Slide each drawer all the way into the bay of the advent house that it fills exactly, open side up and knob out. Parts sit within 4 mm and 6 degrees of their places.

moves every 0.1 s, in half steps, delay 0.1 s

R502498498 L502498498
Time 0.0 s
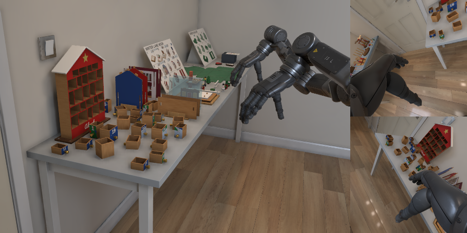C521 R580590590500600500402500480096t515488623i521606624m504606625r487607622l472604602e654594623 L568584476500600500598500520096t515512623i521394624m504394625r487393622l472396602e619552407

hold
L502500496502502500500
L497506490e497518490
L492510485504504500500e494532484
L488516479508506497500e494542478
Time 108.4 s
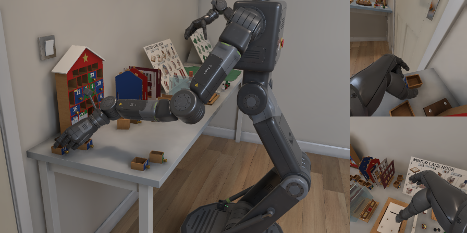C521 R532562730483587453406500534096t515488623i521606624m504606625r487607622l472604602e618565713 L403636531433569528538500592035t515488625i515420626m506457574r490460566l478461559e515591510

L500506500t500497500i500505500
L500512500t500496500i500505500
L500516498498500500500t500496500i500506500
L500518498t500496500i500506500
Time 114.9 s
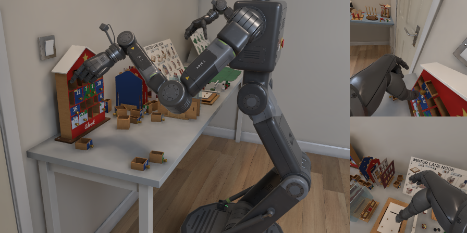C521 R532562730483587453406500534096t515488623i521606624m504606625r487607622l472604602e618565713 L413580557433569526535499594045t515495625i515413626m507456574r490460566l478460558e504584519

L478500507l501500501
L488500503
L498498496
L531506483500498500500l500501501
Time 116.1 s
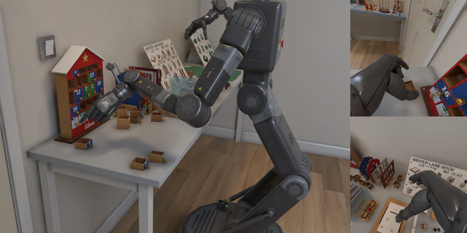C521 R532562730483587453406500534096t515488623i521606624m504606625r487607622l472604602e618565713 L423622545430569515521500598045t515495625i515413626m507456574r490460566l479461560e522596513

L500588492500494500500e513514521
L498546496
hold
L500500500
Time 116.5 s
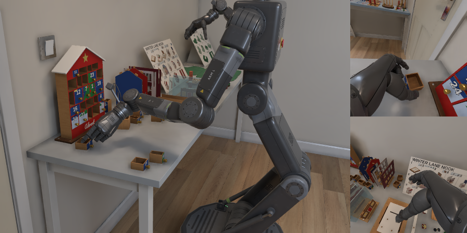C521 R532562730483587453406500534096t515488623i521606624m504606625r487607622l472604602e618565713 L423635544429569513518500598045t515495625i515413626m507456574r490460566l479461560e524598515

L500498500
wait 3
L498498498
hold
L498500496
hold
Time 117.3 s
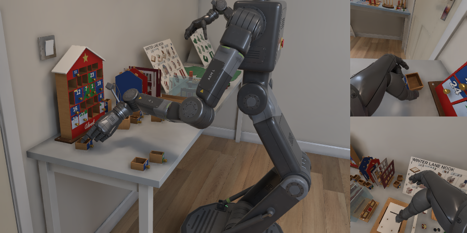C521 R532562730483587453406500534096t515488623i521606624m504606625r487607622l472604602e618565713 L423634544429569513518500598045t515495625i515413626m507456574r490460566l479461560e523598516

hold
hold
L500510500t500496500i500502500
L500520500
L500526500
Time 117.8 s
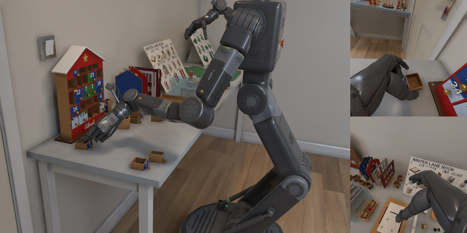C521 R532562730483587453406500534096t515488623i521606624m504606625r487607622l472604602e618565713 L423635544429569513518500598044t515494625i515413626m507456574r490460566l479461560e524598516

L498526498t500497500i500502500
L498522498t500497500
L498512498t500497500i500502500
L500504498t500497500i500502500
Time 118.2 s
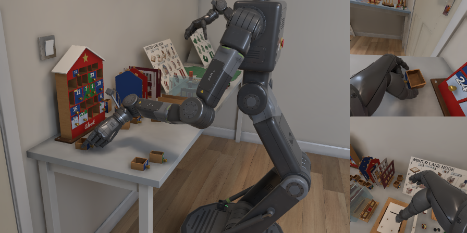C521 R532562730483587453406500534096t515488623i521606624m504606625r487607622l472604602e618565713 L422641544429569513518500598038t515489625i515416626m507456574r490460566l479461560e524598518

Lt500497500i500502500
Lt500497500i500503500
L500500498t500497500
Lt500497500i500504500
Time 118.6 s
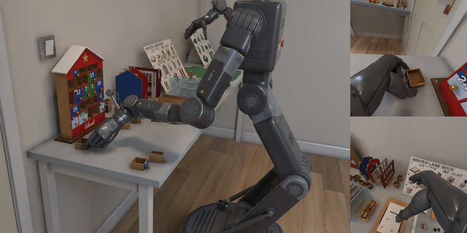C521 R532562730483587453406500534096t515488623i521606624m504606625r487607622l472604602e618565713 L423641544429569513518500598033t515485625i515419626m507456574r490460566l479461560e524598518

L500494498t500496500i500505500
L504466504500502500500t500500499i500501500
L509432512500502504500t501490499i501509499m500500499r500500498l500499499e499494482
L520402533502504508500t502480496i502519496m500500497r500500497l501500497e501494484
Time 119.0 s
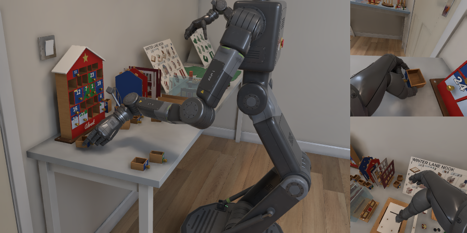C521 R532562730483587453406500534096t515488623i521606624m504606625r487607622l472604602e618565713 L424634545429569514519500598031t515484624i515421626m507456574r490460566l479461560e524598516

L533386554504504510500t502474494i503525494r500500497l501500497e500498498
L539378566504506510500m500500497r500500497l501500497e495502514
L537376570502506510500t502473494i503526494m500500497r500500497l501500497e485500525
L529372567502504510500m500500497r500500497e472496537
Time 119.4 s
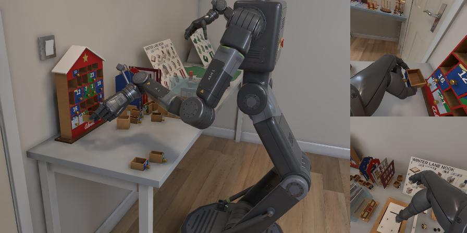C521 R532562730483587453406500534096t515488623i521606624m504606625r487607622l472604602e618565713 L431610558425563518523500597029t515483624i516422625m507456570r490460562l479461556e523598517

L521370565502504510500m500500497r500500497l500500498e460490548
L505374564504504508500e449482558
L487380561504504508500m500500497r500499497l500499498e441472563
L464414550502504508500
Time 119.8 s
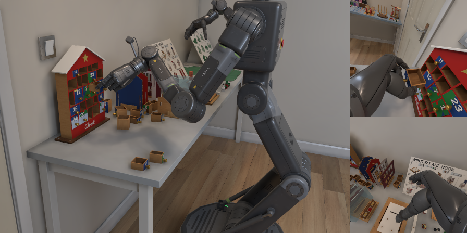C521 R532562730483587453406500534096t515488623i521606624m504606625r487607622l472604602e618565713 L432584572421558521525500597029t515483624i516422625m507456566r491460559l479461553e513594528

L452456536m500500497l500499498
L463486516
Lm500499498r499499499l500499499
L498498498
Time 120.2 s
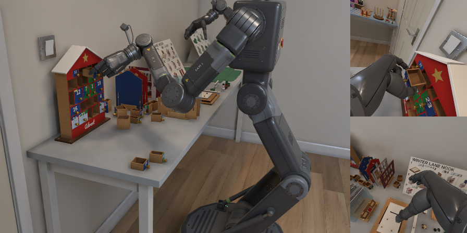C521 R532562730483587453406500534096t515488623i521606624m504606625r487607622l472604602e618565713 L425579577421557521526500597029t515483624i516422625m507456563r490459557l479459551e508591534

L502498498502500502500
Lr500498499l500499500
hold
L498500498502500504500
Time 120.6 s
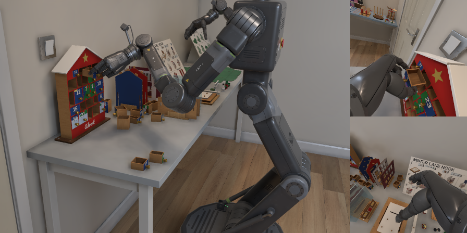C521 R532562730483587453406500534096t515488623i521606624m504606625r487607622l472604602e618565713 L426578577420556522526500597029t515483624i516422625m507455563r490458556l478458551e508591534

L496502500508498510500
L494504502507496512500
L492502504506498508500
L492502506
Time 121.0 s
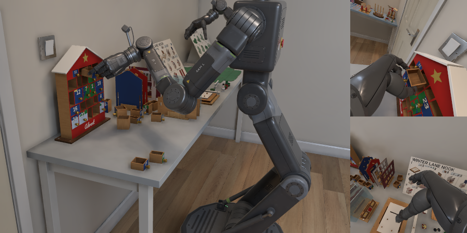C521 R532562730483587453406500534096t515488623i521606624m504606625r487607622l472604602e618565713 L424579577416550522525498597029t515483624i516422625m507455563r490457556l478458551e509592534

L492502506
L484498505496504490500t503473494i502526494
L468486502491514472500e462466508
L464482502489518469500
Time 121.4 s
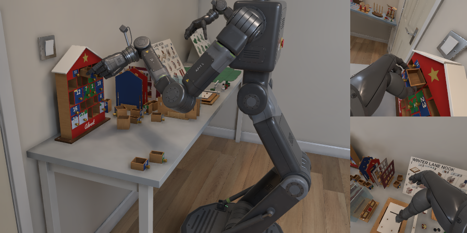C521 R532562730483587453406500534096t515488623i521606624m504606625r487607622l472604602e618565713 L421578578421557524528498596029t514482624i515421625m507455563r490457556l478458551e506589536

L476490503495512482500
L490500500
L500498498500500498500
hold
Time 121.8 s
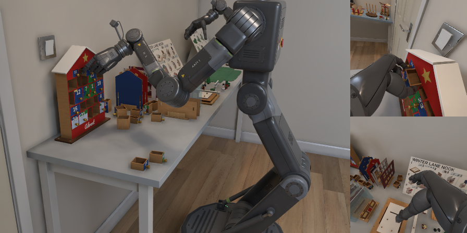C521 R532562730483587453406500534096t515488623i521606624m504606625r487607622l472604602e618565713 L418578579428564527533498594029t516482624i515422625m507455563r490457556l478458551e503586537

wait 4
L502498496
hold
hold
hold
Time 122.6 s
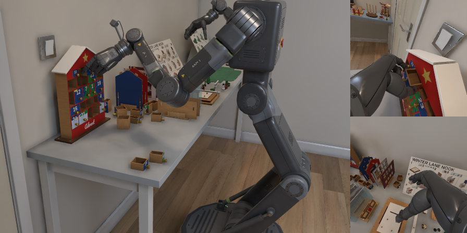C521 R532562730483587453406500534096t515488623i521606624m504606625r487607622l472604602e618565713 L418578579428564526533498594029t516482624i515422625m507455563r490457556l478458551e503586537

L490498502t501486498i501514498
L480498505500500498500t500499500i500501500
L482498505t500501500i500499500
L492498502500500500500t500501500i500498500
Lt500501500i500498500
